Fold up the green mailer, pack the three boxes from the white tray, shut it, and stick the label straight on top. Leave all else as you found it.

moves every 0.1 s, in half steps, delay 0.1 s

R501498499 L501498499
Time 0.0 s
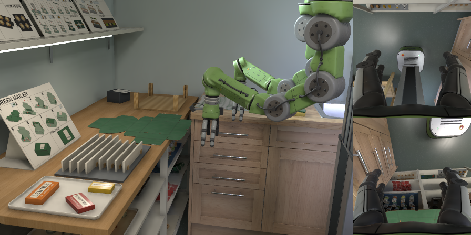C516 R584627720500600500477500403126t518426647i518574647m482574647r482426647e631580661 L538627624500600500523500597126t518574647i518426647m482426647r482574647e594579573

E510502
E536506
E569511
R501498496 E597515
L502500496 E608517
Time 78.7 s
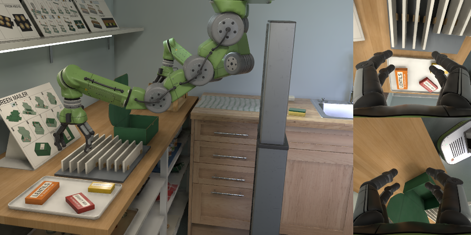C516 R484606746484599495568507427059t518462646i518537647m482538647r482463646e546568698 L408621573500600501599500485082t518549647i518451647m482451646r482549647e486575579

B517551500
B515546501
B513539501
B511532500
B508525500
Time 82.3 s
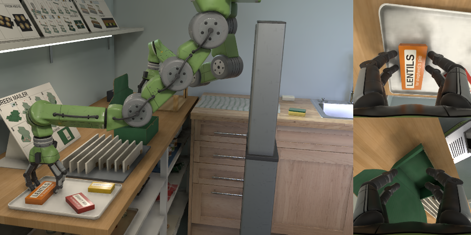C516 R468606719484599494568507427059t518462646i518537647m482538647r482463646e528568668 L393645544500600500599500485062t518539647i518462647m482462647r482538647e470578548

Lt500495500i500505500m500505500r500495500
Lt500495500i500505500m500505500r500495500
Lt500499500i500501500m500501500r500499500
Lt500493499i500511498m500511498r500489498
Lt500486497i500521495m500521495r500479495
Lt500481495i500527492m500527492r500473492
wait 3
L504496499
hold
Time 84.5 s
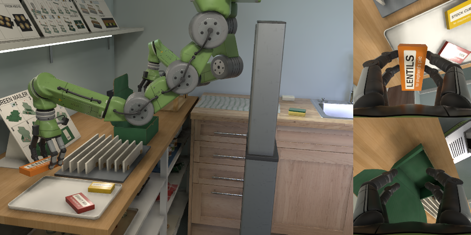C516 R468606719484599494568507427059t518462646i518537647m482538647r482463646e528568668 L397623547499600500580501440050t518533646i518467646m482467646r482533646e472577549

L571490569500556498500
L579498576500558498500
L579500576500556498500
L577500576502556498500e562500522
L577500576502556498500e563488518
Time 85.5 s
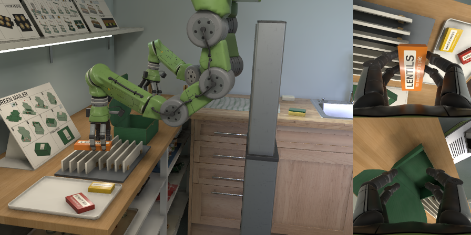C516 R468607719484599494568507427059t518462646i518537647m482538647r482463646e528568668 L434621585500600500492500400050t518533646i518467646m482467646r482533646e503581559

L530498527502520500500
L512498508502508498500
L504500501
hold
hold
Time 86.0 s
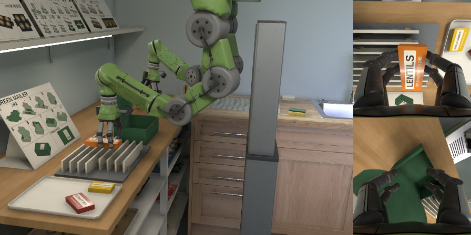C516 R468607719484599494568507427059t518462646i518537647m482538647r482463646e527568668 L440621590501600500478500402050t518533646i518467646m482467646r482533646e507581559

hold
hold
B500497500
B500489500
B499477501
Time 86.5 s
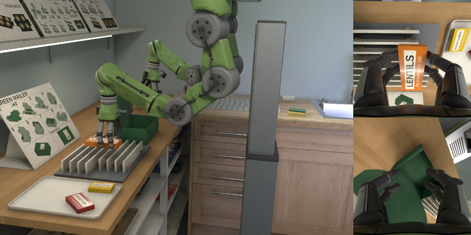C516 R468606719484599495568507427059t518462646i518537647m482538647r482463646e528568668 L440621590501600500478500402050t518533646i518467646m482467646r482533646e507581560

B499465501
B499455501
L507496513498500502500 B499449501
B499445502
B499445502
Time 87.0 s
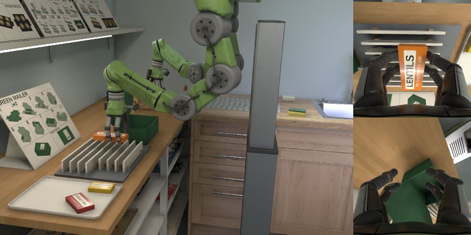C516 R473607740484599494568507427059t518462646i518537647m482538647r482463646e532568686 L445621611500600500478500402050t518533646i518467646m482467646r482533646e512581578

B499447501
B499454501
B499462501
B499473501
B499485500
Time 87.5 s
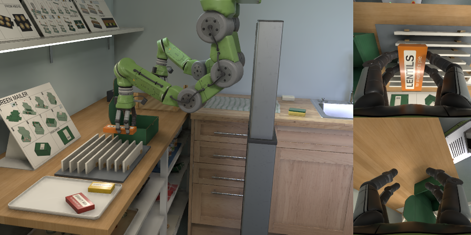C516 R478607764484599494569507428059t518462646i518537647m482538647r482463646e537568711 L451621634500600500479500402050t518533646i518467646m482467646r482533646e518581602

hold
hold
hold
hold
hold
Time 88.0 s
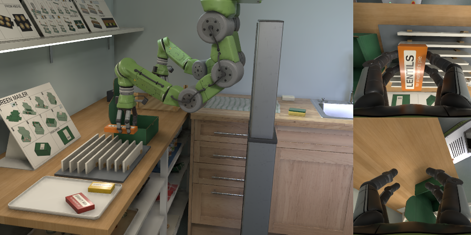C516 R478606764484599495569507428059t518462646i518537647m482538647r482463646e538568714 L451621635500600500479500402050t518533646i518467646m482467646r482533646e519581605

hold
hold
L502498498
hold
hold
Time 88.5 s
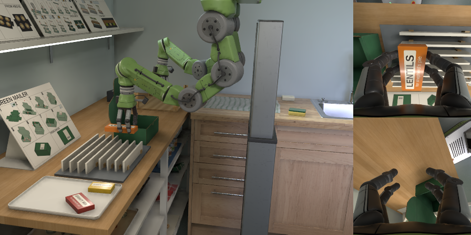C516 R478607766484599494569507428059t518462646i518537647m482538647r482463646e538568715 L451621636500600500479500402050t518533646i518467646m482467646r482533646e519581606

hold
hold
hold
hold
hold
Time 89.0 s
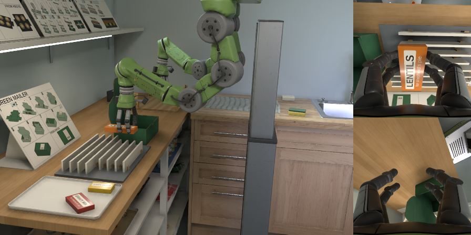C516 R478607765484599494569507428059t518462646i518537647m482538647r482463646e538568714 L451621636500600500479500402050t518533646i518467646m482467646r482533646e519581606

L517494546
L530494592
L537496615
L535498617
L536500619
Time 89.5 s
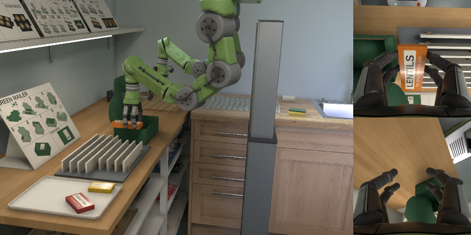C516 R478606765484599494569507428059t518462646i518537647m482538647r482463646e538568714 L457620654500600499479499402050t518533646i518467646m482467646r482533646e517581610

L533500618
L525500617
L517502617
L511504618
L509508618
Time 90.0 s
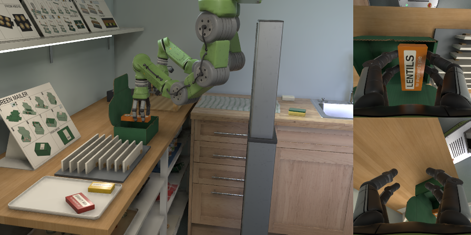C516 R478607765484599494569507428059t518462646i518537647m482538647r482463646e538568714 L463622688500600499479499402050t518533646i518467646m482467646r482533646e510579630

L508530604
L508560582
L505590544
L503602514
L502582498
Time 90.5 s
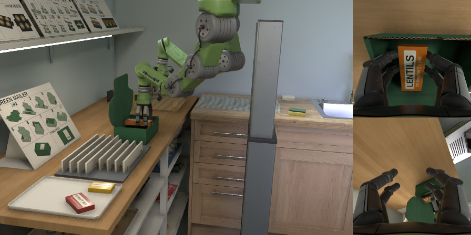C516 R478607765484599494569507428059t518462646i518537647m482538647r482463646e538568714 L465637706501600498479498402050t518533646i518467646m482467646r482533646e507576642

L501546496
L500516498
L502504498
hold
hold
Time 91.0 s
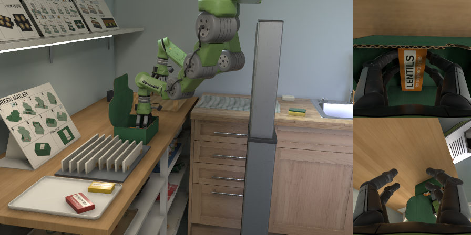C516 R478607765484599494569507428059t518462646i518537647m482538647r482463646e538568714 L465646706500600500479500402050t518533646i518467646m482467646r482533646e507578641

hold
hold
L501500496
L499502496
hold
hold
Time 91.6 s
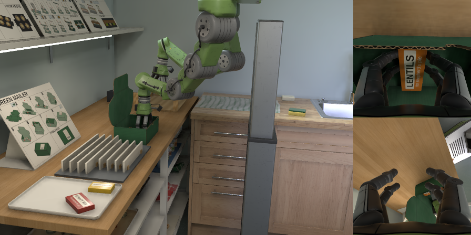C516 R478607765484599494569507428059t518462646i518537647m482538647r482463646e538568714 L464646705500600500479500402050t518533646i518467646m482467646r482533646e507578641

hold
L502500498t500491498i500513497m500513497r500487497
Lt500499500i500501500m500501500r500499500
Lt500501500i500499500m500499500r500501500
Lt500501500i500499500m500499500r500501500
Lt500502500i500498500m500498500r500502500
Lt500503500i500498500m500498500r500502500
Lt500509500i500491500m500491500r500508500
Lt500509500i500491500m500491500r500509500
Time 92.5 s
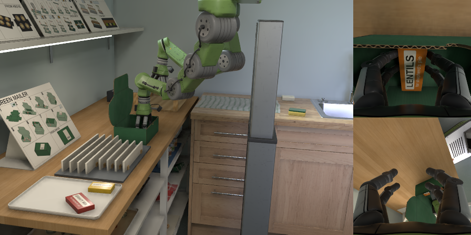C516 R478607765484599494569507428059t518462646i518537647m482538647r482463646e538568714 L464647706500600500479500402058t518537647i518464646m482464646r482537647e507578641

Lt500506500r500507500
hold
hold
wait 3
L501470496
L498420492500500502500
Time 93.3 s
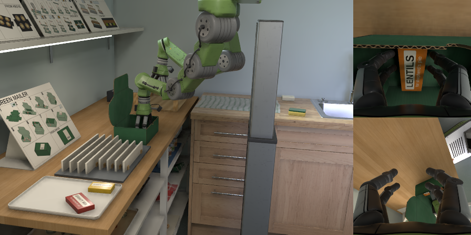C516 R478607765484599494569507428059t518462646i518537647m482538647r482463646e538568714 L464647706500600500479500402073t518545647i518456646m482456646r482544647e507578641

L490384480501500504500
L482382459502498508500
L478408429502498508500
L476450397499500504500
L476482376
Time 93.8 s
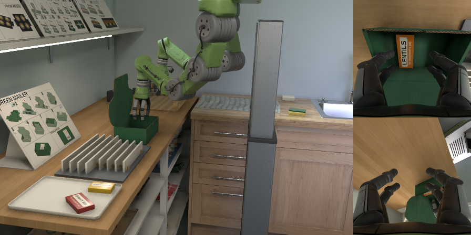C516 R478607765484599494569507428059t518462646i518537647m482538647r482463646e538568714 L460622695494600502480501402073t518545647i518455646m482456646r482545647e509579632

L474498368
L476502366
L478502368e523506432
L478502368
L478502368
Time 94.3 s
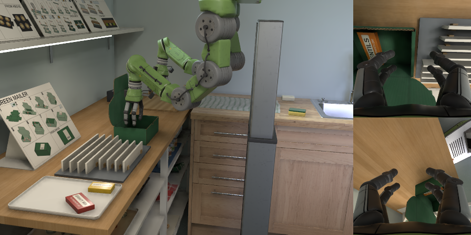C516 R478607765484599494569507428059t518462646i518537647m482538647r482463646e538568714 L454621665494600502479501402073t518545647i518455646m482456646r482545647e513583617

L478504368
L478504368498504500500
L478504366498510498500
L478504366498516498500
L478504368496522499500
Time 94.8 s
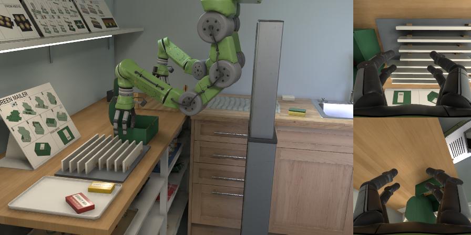C516 R478607765484599494569507428059t518462646i518537647m482538647r482463646e538568714 L448622632495600502476501403073t518545647i518455646m482456646r482545647e519584604

L478504368496524499500
L480504367496524499500
L480504367498524500500
L480504365498524500500
L480504365496524499500
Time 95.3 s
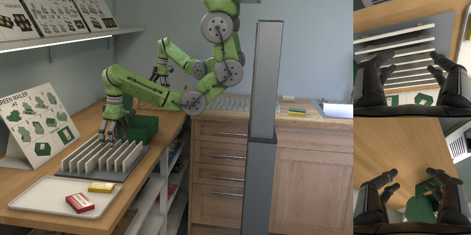C516 R478607765484599494569507428059t518462646i518537647m482538647r482463646e538568714 L442623599497600502457501410073t518545647i518455646m482456646r482545647e518582598

L480504367496524499500
L478502368496524499500
L478504368498524500500
L480504367498524500500
L480504367496524501500
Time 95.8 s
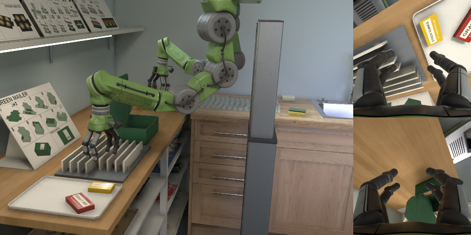C516 R478607765484599494569507428059t518462646i518537647m482538647r482463646e538568714 L435625562499600502437501423073t518545647i518455646m482456646r482545647e505577585

L480502367496524501500
L480502367496524499500
L480502367496526499500
L485500391496520501500
L492498430496512503500
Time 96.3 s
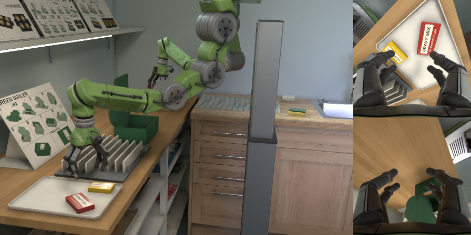C516 R478606765484599494569507428059t518462646i518537647m482538647r482463646e538568714 L429626532501600501423501436073t518545647i518455646m482456646r482545647e494570571

L498498468498506502500
L502496489
hold
hold
hold
